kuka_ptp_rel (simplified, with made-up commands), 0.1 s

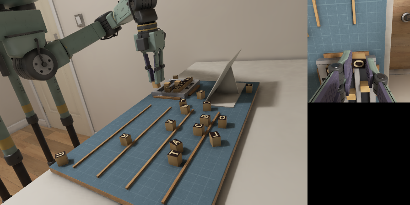R joints -77 102 74 117 -108 -98 61, 619 116 99, 0 0 -100, -97 24 0, 21. Torso joints 583. Base. Camera 893 -506 295, -40 83 -39, 92 36 -16

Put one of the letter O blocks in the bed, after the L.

PTP_REL {A1 -0.10, A2 0.22, A3 0.86, A4 -2.07, A5 0.61, A6 0.38, A7 1.59}
GRIP(11.3)
